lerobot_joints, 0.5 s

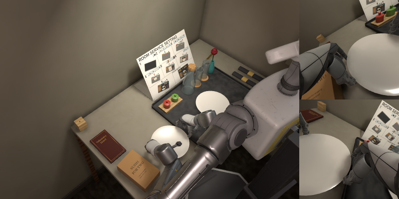R joints 16 2 -79 106 -17 -90 80, 355 162 47, -4 16 -99, 99 13 -2, 46, tips 12 8 134, 14 92 135, 7 47 73, -11 43 66. L joints -22 71 -43 132 -14 -47 95, 323 354 46, 1 -16 -99, -98 -19 2, 48, tips 11 -6 134, 14 -92 135, 7 -47 75, -11 -44 67. Torso joints 854. Base. Camera -196 722 1282, 53 -33 -78, -53 -85 0
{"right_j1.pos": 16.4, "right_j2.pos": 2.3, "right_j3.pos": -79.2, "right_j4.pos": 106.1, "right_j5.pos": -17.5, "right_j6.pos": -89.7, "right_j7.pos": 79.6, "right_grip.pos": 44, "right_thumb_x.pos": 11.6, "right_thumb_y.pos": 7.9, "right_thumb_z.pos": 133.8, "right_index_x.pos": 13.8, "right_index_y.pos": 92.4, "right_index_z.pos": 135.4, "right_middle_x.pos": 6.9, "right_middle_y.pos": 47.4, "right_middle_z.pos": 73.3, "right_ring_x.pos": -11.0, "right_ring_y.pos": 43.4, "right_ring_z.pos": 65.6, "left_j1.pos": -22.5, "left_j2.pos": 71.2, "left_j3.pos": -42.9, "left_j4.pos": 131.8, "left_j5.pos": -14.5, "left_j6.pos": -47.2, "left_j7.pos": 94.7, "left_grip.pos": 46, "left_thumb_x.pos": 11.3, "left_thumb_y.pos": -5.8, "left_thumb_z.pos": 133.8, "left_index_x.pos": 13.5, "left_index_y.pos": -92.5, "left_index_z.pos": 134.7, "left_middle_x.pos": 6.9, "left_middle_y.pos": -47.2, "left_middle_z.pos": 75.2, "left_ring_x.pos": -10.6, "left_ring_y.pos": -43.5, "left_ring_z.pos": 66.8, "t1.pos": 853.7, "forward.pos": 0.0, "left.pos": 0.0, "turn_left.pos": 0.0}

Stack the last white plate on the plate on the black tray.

{"right_j1.pos": 13.8, "right_j2.pos": 12.6, "right_j3.pos": -74.5, "right_j4.pos": 118.0, "right_j5.pos": -16.1, "right_j6.pos": -90.5, "right_j7.pos": 76.4, "right_grip.pos": 31, "right_thumb_x.pos": 11.5, "right_thumb_y.pos": 16.6, "right_thumb_z.pos": 133.8, "right_index_x.pos": 16.6, "right_index_y.pos": 84.7, "right_index_z.pos": 135.3, "right_middle_x.pos": 6.9, "right_middle_y.pos": 48.4, "right_middle_z.pos": 70.5, "right_ring_x.pos": -11.0, "right_ring_y.pos": 44.4, "right_ring_z.pos": 63.4, "left_j1.pos": -9.2, "left_j2.pos": 59.4, "left_j3.pos": -53.5, "left_j4.pos": 137.4, "left_j5.pos": -12.0, "left_j6.pos": -65.0, "left_j7.pos": 87.3, "left_grip.pos": 33, "left_thumb_x.pos": 11.1, "left_thumb_y.pos": -13.8, "left_thumb_z.pos": 133.7, "left_index_x.pos": 16.4, "left_index_y.pos": -84.3, "left_index_z.pos": 135.0, "left_middle_x.pos": 6.9, "left_middle_y.pos": -47.2, "left_middle_z.pos": 71.1, "left_ring_x.pos": -10.6, "left_ring_y.pos": -44.5, "left_ring_z.pos": 64.0, "t1.pos": 853.6, "forward.pos": -0.2, "left.pos": 0.0, "turn_left.pos": 0.0}
